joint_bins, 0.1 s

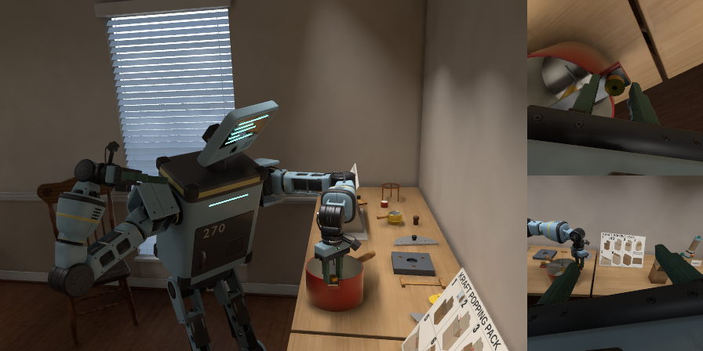R joints 60 63 50 140 -70 87 9, 255 -321 525, 81 58 -7, 57 -74 35, 110. L joints 112 27 -92 88 -87 89 57, 526 122 151, 0 0 -100, -8 -100 0, 44. Torso joints 465. Base. Camera 1353 -792 838, -76 60 -27, 63 77 -5

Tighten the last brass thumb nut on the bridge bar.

128 128 128 128 128 128 128 255 128 128 128 128 128 128 128 102 128 128 128 128
